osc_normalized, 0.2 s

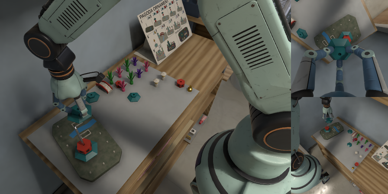R 481 199 1023, 1 0 -100, -32 95 -1, 36, tips 0 -25 147, 23 13 146, -23 13 146. Base. Camera 73 374 1516, 40 -52 -75, -79 -61 0

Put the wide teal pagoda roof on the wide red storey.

[-0.076, 0.175, 0.005, 0.002, 0.001, 0.030, 0.71, 0.000, 0.000, 0.000, 0.000, 0.000, 0.000, -0.011, 0.001, 0.005, 0.000, 0.000, 0.000]
